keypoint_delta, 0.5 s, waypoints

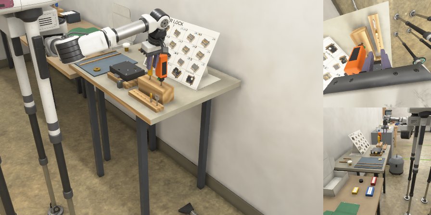R -46 611 1377, -16 97 19, -78 0 -63, 21. Base. Camera 1691, 0 51 86, 100 0 0

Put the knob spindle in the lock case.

R497637496499499500499499500 B500500500
